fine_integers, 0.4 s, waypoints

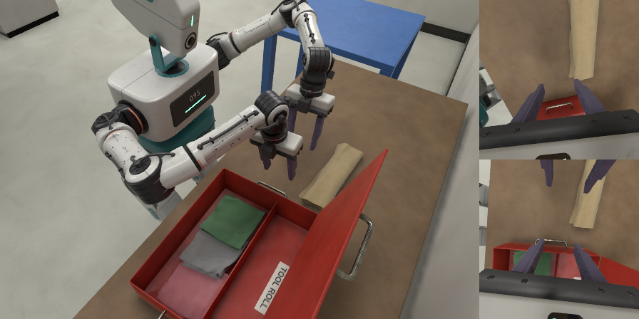R 481 -40 180, 8 19 -98, 100 2 9, 67. L 479 98 179, 8 -17 -98, 100 0 8, 68. Base. Camera 711 -583 904, -36 54 -76, 82 57 1
48124,-3983,17988,-21286,-21874,-2986,6748,47948,9848,17864,21012,20965,-946,6836,0,0,0

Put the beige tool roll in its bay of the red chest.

50405,2768,16915,-21111,-21365,-3140,8348,50901,16471,16603,21003,21018,-995,8436,-2,2,6
